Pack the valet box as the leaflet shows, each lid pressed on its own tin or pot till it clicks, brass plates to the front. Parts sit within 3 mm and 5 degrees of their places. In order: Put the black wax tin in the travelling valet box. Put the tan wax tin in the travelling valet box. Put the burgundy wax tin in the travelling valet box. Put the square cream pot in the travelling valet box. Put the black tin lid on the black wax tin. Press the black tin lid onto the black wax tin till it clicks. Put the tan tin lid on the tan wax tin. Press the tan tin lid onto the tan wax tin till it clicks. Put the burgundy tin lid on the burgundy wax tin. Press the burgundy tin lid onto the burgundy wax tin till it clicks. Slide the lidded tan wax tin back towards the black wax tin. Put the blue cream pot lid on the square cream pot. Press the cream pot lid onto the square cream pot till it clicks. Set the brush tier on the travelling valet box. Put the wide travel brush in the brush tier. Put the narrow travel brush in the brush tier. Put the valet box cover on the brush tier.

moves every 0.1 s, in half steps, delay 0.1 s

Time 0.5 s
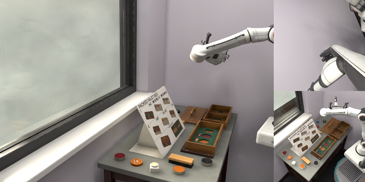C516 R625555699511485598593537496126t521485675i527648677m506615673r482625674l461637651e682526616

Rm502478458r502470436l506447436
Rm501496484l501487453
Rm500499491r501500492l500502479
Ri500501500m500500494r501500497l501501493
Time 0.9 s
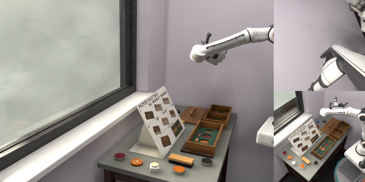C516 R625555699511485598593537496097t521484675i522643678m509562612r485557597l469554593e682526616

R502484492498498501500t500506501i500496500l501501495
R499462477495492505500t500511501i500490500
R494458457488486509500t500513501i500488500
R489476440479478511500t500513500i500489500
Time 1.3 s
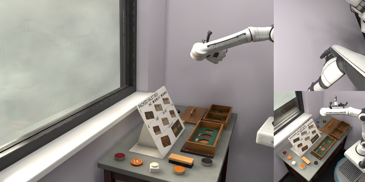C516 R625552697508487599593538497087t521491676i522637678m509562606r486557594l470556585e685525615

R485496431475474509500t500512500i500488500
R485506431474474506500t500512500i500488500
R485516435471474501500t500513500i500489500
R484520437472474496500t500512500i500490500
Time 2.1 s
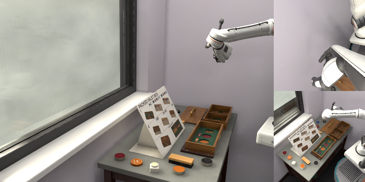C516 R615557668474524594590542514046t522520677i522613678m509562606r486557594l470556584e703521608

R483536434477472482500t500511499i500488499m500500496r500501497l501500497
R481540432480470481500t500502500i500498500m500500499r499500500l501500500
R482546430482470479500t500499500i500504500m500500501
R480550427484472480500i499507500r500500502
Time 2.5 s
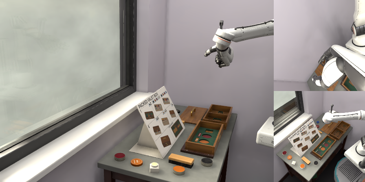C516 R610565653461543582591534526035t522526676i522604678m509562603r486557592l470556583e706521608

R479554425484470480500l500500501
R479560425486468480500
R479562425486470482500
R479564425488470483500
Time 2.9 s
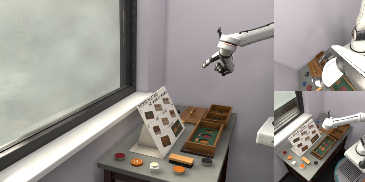C516 R605578636452557567588524542043t522522676i521611678m509562605r486557594l470556585e705521606

R479566425488470483500
R479568425487472485500
R479568425485472484500
R480568427487470485500
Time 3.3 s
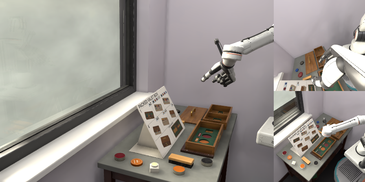C516 R599593618448568552580518557043t522522676i521611678m509562605r486557594l470556585e700521603

R481568426489470485500
R481568426489470485500
R479568423490468483500
R479564423492468484500
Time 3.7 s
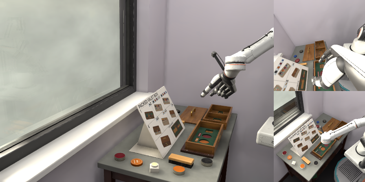C516 R594608601447577536569514571043t522522676i521611678m509562605r486557594l470556585e694523598

R480564421493466484500
R480564421493464484500
R481564422496464483500
R483560422497464485500
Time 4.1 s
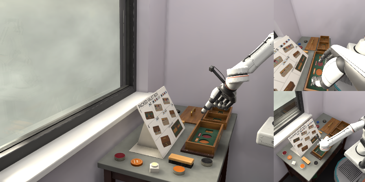C516 R590623583451585520551510585043t522522676i521611678m509562605r486557594l470556585e687526592

R483556424499464485500
R485554425501462488500
R485556425501462488500
R485558425501462488500
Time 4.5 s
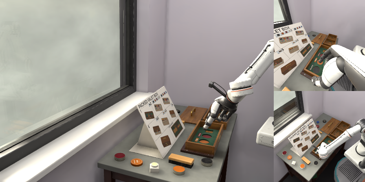C516 R586636565457590509529504596043t522522676i521611678m509562605r486557594l470556585e681530583

R485560431503466488500
R489558442502472492500
R493554459501478494500
R495544476501486496500
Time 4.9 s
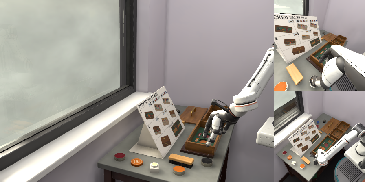C516 R583649550464593502505500600043t522522676i521611678m509562605r486557594l470556585e676536575

R498530491500492498500
R500512500
R501502502
hold
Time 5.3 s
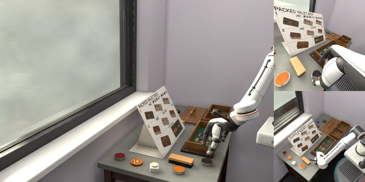C516 R583656546466594500498499600043t522522676i521611678m509562605r486557594l470556585e673539572

hold
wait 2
R501496504
hold
hold
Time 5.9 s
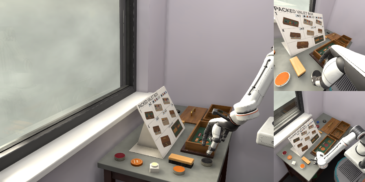C516 R583656547466594500498500600043t522522676i521611678m509562605r486557594l470556585e674539572

hold
R504520499
R509538498
R511548498
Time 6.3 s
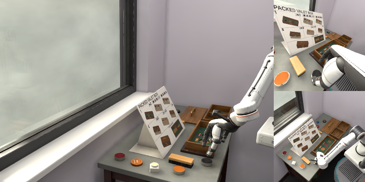C516 R583659546466594500499499600043t522522676i521611678m509562605r486557594l470556585e673539572

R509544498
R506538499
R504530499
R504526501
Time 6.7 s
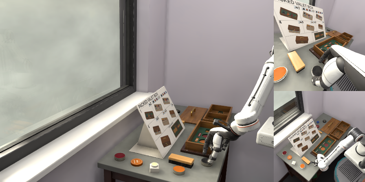C516 R585668546466594500499499600043t522522676i521611678m509562605r486557594l470556585e671543568

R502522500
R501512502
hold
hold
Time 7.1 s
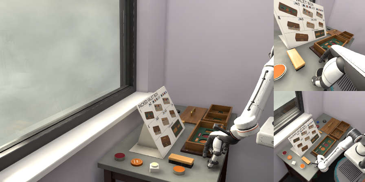C516 R585672546466594500499499600043t522522676i521611678m509562605r486557594l470556585e669545567

R500498500
R502496500
R504476501500498500500
R506456499500496500500
R518454494500490500500
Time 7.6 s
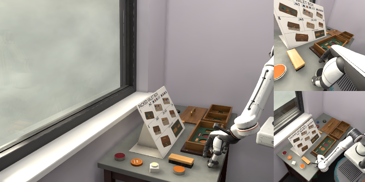C516 R585670546466594500498499600043t522522676i521611678m509562605r486557594l470556585e670544567

R529464488500486502500
R529472488500484502500
R522478493500488500500
R511488496500494498500
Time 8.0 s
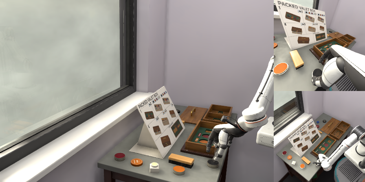C516 R590662543465594496488500599043t522522676i521611678m509562605r486557594l470556585e677538571

hold
hold
hold
R501518502
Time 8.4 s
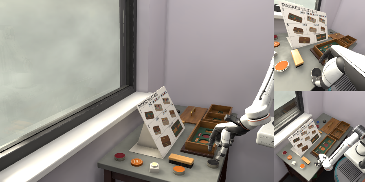C516 R591661543466594496486500599043t522522676i521611678m509562605r486557594l470556585e678536572

R504536501
R504540501
R502530500
R501526502
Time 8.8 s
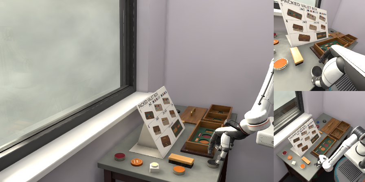C516 R591667543466594496486499599043t522522676i521611678m509562605r486557594l470556585e676539569

R501524502
R501514502
hold
hold
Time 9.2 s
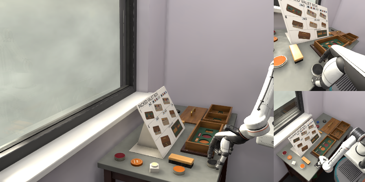C516 R592672543466594496486499599043t522522676i521611678m509562605r486557594l470556585e674541568

Rt499504500i500497500
Rt499506500i500495500
Rt500506500
Rt500505500i500495500
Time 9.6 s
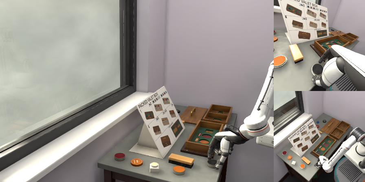C516 R592672543466594496486500599037t521527676i521608678m509562605r486557594l470556585e674541568

Rt500504500i500495500
Rt500504500i500495500
Rt500504500i500495500
Rt501500500i500499500
Rt500504499i500496499m500500499r500500498l500500499
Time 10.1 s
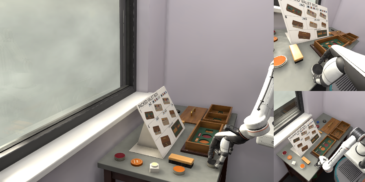C516 R592672543466594496486500599030t521531677i521603678m509562605r486557594l470556585e674541568

Rt501507499i501492499m500500495r500500496l500500496
Rt500509498i501490498r500500496l501501496
Rm500500495r500500496l501501496
Rt501510498i501490498m500500496r500500496l501501496
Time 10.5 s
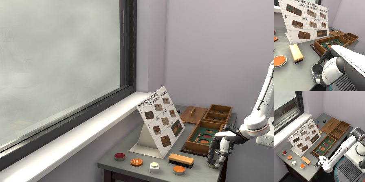C516 R592672543466594496486500599029t521532676i522601678m509562600r486557590l470556581e674541568

Ri501491499m500500496r500500496
Rm500500496r500501496l500501497
R500496502t500510499m500500496r500501496l500501497
R499482504500498498500m500500496r499501496l500501497
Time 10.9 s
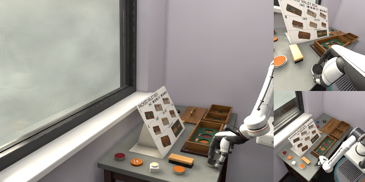C516 R592672543466594496486500599028t522532676i522601678m509562595r486558585l470558577e674541568

R500464508m500500496r499501496l500501497
R499446522500494500500
R497434538500488500500t501506499i500495499m500502498r500502498l500501498
R494430560500482500500i500495499m500502498
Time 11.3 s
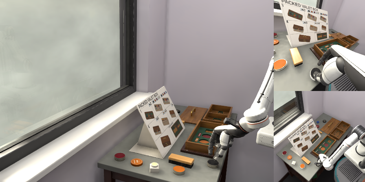C516 R591663546467594494482500598015t522541675i523592677m509562591r486559581l469559573e677537572

R494444560500484500500t500498502i499501502m500499515r500498513l501496512
R498472534500492500500t499498502i499502502l501496512
Rt499500501i499500501
Rt500505500i500495500
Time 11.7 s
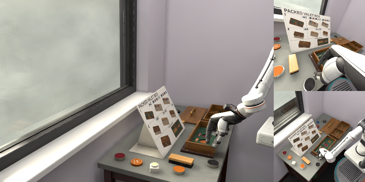C516 R590654555468594490473501596013t522542677i522592678m509561604r486557592l470555584e685529584

Rt500505500i500495500
Rt500504500i500495500
Rt499504500i500495500
Rt500504500i501495500
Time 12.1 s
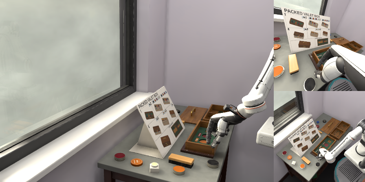C516 R590654555468594491473500596005t522547676i522586678m509561605r486557593l470555585e685529583

Rt500504500i501495500
Rt500504500i500494500
R501498502t500504500i500495500
Rt500504500i501494500
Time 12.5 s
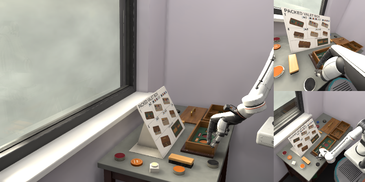C516 R590654554468594491473500596000t521552677i523580679m509562605r486557593l470555585e685529583

R501500496t500497500i500505500
R502506476t500490500i499512500
R502510455498500501500t500484500i498517499
R505512446t500482500i498518500
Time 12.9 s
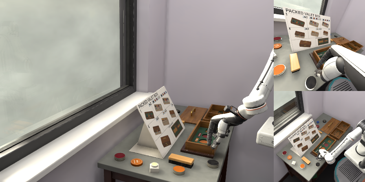C516 R590655551468594491473500596004t521548677i523585678m509562605r486557593l470555585e684530582

R507514452500500502500t500482500i499518500
R507522471t500483500i500517500
R504528491i500511500
R502518500t500494500
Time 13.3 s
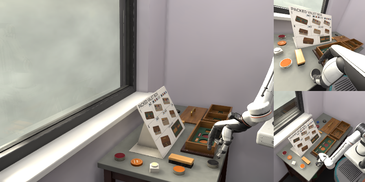C516 R591659542467594491473500596038t521526677i522608678m509562605r486557593l470555585e681533575

hold
hold
hold
R500520502500498498500
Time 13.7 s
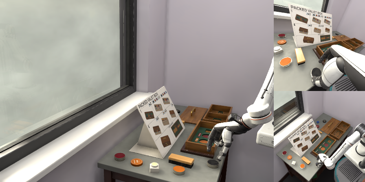C516 R591661542467594491473500596042t521522677i522611678m509562605r486557593l470555585e681534575

R501538502
R501540502502500499500
R501530502
R501526502
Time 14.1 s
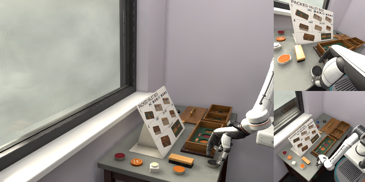C516 R591668542468594492473499596042t521522677i522611678m509562605r486557593l470555585e678537572

R501524502
R502514500
hold
hold
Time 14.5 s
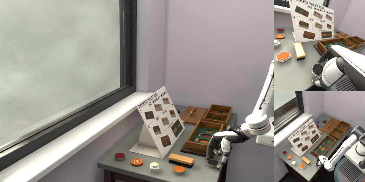C516 R591672542468594492473499596042t521522677i522611678m509562605r486557593l470555585e676539570

hold
Rt500507500i500495500
hold
Rt500506500i500494500
Rt500505500i500494500
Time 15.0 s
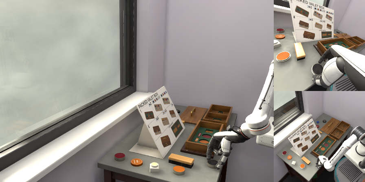C516 R592672542468594492472499596034t521528677i522606678m509562605r486557593l470555585e676539570

Rt500504500i500494500
Rt500504500i500494500
Rt500501499i500497499
Rt500505499i500493499m500500498r500500498l501500498
Rt501509498i501490498m500499495r500500496l501501496
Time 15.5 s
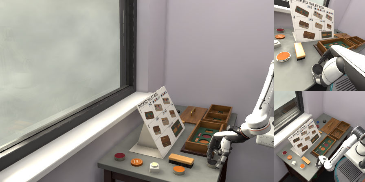C516 R592672542468594492473499596030t521530677i522602678m509561605r486557593l470555584e676539570

Rt501511498r500500496
Rt501512498i501490498m500500495r500500496l501501496
Rm500500495r500500496l501501497
Rt501511499r500501496l501501497
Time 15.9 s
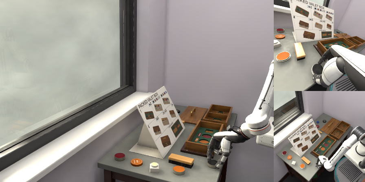C516 R592672542468594492472499596028t521531676i522601678m509561599r486557588l470557579e676539570

Rm500500496r500501496l500501497
Rm500500496r500501496l500500497
R499490504m500500496r500501496l500501497
R499474506m500501496l500501497
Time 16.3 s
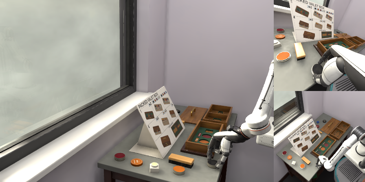C516 R592672542468594492472499596028t521531677i521601678m509561593r486558583l470558575e676539570

R497454514500496500500r499501497
R496438528500494500500
R490432549500492500500m500502499r499502499l500501499
R486434569500490500500
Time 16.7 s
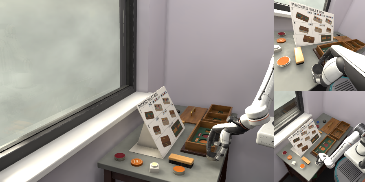C516 R590661546468594490469500595029t521531677i521601678m509562590r486559580l469559573e680534575

R486448587500490500500
R489466598500494502500
R492486603501494502500
R494500605502488500500
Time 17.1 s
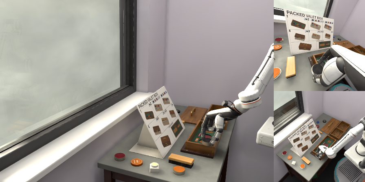C516 R588652565469594487463500593029t521531677i521601678m509564589r485560580l469560573e688526589

R493520589502486500500
R495540563501488502500
R498550534501492502500
R500548516
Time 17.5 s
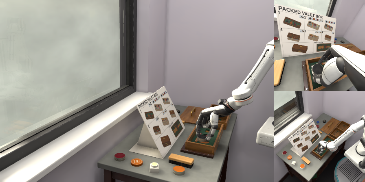C516 R587658581471594484453501588029t521531677i521601678m509564589r485560580l469560573e690524597

R501534506
hold
hold
hold
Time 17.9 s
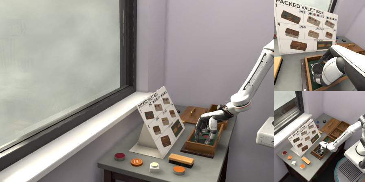C516 R586664583471594484453500588029t521531677i521601678m509564589r485560580l469560573e686526595

hold
R502504500
R502508500
R501510502
R501508502
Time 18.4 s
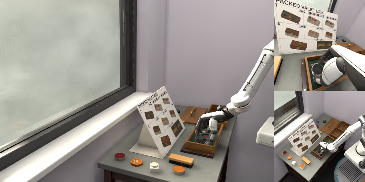C516 R586665583471594485453500588029t521531677i521601678m509564589r485560580l469560573e685526595

R501510502
R502512500
R502512500
R502510500
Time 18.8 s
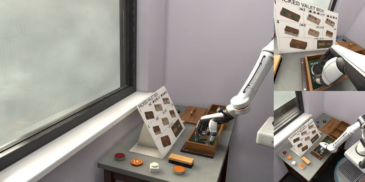C516 R586667583471594485453500588029t521531677i521601678m509564589r485560580l469560573e683527594

R502506500
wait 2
Rt501508499i501493499r500501499
Rt500503500i500498500
Rt500499500i500501500r500499500
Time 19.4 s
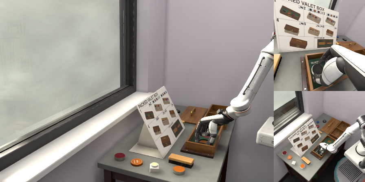C516 R587669583470594485453500588030t521531677i521601678m509564589r485560580l469560572e682528593

Rt500499500i500501500r500499500
Rt500498500i500502500
Rt500497500i500502500
Rt500496500i500504500m500500502r500500502l500499501
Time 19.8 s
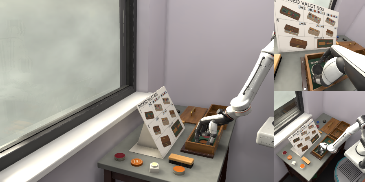C516 R587669583470594485453500588032t521530677i521602678m509564589r486560580l469560572e682528593

Rm500499508r500497504l501497504
Rt500499500m500499508r500498508l502496506
Rm500500509r500499506l501498507
R500496502m500499508r500500504
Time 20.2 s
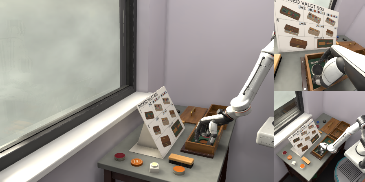C516 R587669583470594485453500588037t521526677i521606678m509563596r486557584l469557576e682528593

R501478502r500500503l500500502
R500458500t500499500i500501500m500499504r500500503l500500502
R496438489500500502500t500495500i500505500r500500503l501500502
R487432476499500504500r500500503l501500503
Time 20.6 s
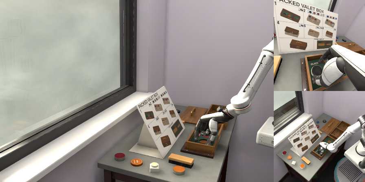C516 R586665583470594485453500588036t521526677i521607678m509562604r486557590l469556581e685526595

R473452450499502506500r500500503
R460478427500504510500
R450496414500502510500
R446502415498500508500
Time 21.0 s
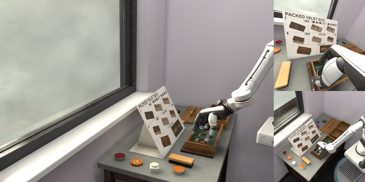C516 R580655573465593485455498589043t521522677i521611678m509562605r486557593l470556584e686526593

R443502419497500505500
R441502418497498503500
R438500422498496501500
R438498422498494500500
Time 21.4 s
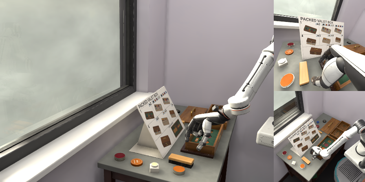C516 R567655554462591485455496589043t521522677i521611678m509562605r486557594l470556584e676533583

R439494420499492496500
R442494423499492494500
R451500431500494492500
R462508442499494494500
